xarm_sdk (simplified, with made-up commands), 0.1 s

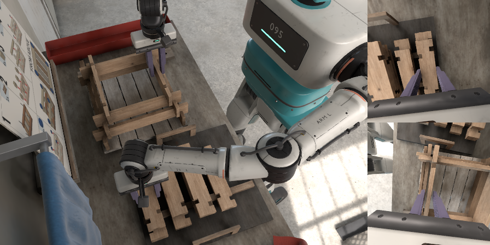R 390 -236 960, 0 0 -100, 99 -14 0, 26. L 602 106 859, 0 0 -100, 98 -17 0, 49. Base. Camera 658 411 1709, -27 -47 -84, -87 49 1
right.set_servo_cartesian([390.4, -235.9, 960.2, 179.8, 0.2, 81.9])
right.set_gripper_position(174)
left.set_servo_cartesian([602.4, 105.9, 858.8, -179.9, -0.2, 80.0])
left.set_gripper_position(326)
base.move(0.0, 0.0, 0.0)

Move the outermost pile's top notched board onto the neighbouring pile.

right.set_servo_cartesian([390.6, -235.8, 959.5, 179.8, 0.2, 82.0])
right.set_gripper_position(238)
left.set_servo_cartesian([602.8, 105.8, 858.9, -179.8, -0.2, 80.0])
left.set_gripper_position(260)
base.move(-0.2, 0.0, 0.0)
